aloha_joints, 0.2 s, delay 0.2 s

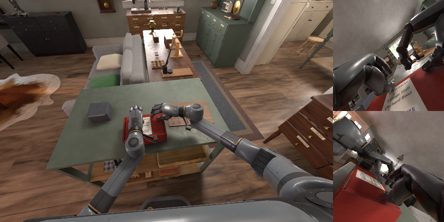R joints 26 35 -48 76 -39 42 74, 542 23 104, 16 69 -71, 15 70 70, 19, tips 17 33 121, 25 68 124, 6 69 124, -15 69 121. L joints -8 15 -32 100 -79 -36 91, 562 113 113, 74 7 -67, -66 -6 -74, 26, tips 17 -26 123, 25 -68 124, 6 -68 125, -15 -69 121. Torso joints 699. Base. Head -4 50. Camera 125 -6 650, 64 -4 -77, -7 -100 0
[-0.134, 0.263, -0.563, 1.746, -1.376, -0.635, 1.586, 0.27, 0.017, -0.026, 0.123, 0.025, -0.068, 0.124, 0.006, -0.068, 0.125, -0.015, -0.069, 0.121, 0.457, 0.602, -0.834, 1.322, -0.681, 0.734, 1.289, 0.20, 0.017, 0.033, 0.121, 0.025, 0.068, 0.124, 0.006, 0.069, 0.124, -0.015, 0.069, 0.121, 0.699, 0.000, 0.000, 0.000, -0.069, 0.873]

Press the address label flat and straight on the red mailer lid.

[-0.131, 0.261, -0.563, 1.739, -1.375, -0.635, 1.586, 0.29, 0.017, -0.025, 0.124, 0.025, -0.068, 0.124, 0.006, -0.068, 0.125, -0.015, -0.069, 0.121, 0.456, 0.590, -0.836, 1.304, -0.679, 0.737, 1.276, 0.43, 0.016, 0.010, 0.125, 0.025, 0.069, 0.124, 0.006, 0.070, 0.124, -0.015, 0.068, 0.121, 0.699, 0.000, 0.000, 0.001, -0.070, 0.873]
